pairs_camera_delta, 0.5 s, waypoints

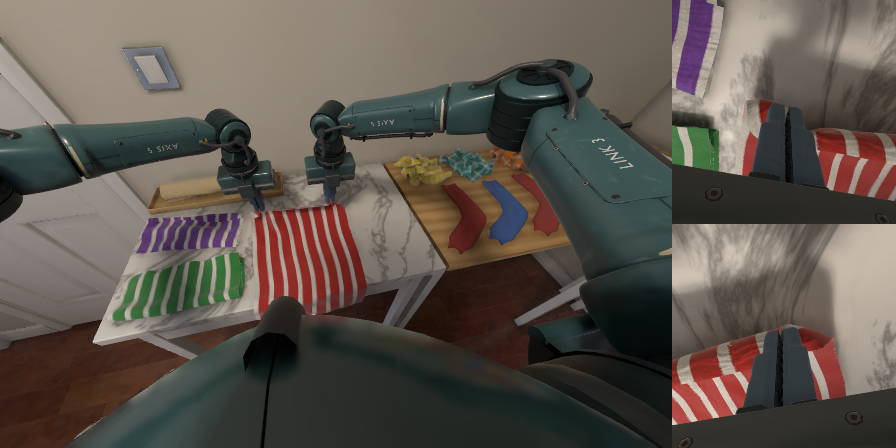R -17 -73 598, -2 59 81, 98 -15 14, 2. L -197 -48 575, -1 58 82, 98 -15 12, 2. Base. Head -11 49. Camera 1354, 0 -66 -75

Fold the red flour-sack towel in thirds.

R: position x=-2 y=-4 z=+7 grip=+2 | L: position x=-1 y=-4 z=+7 rotation rx=+0.0 ry=+0.0 rz=+0.1 grip=+1 | base forward=+0 left=+0 turn_left=+0.0
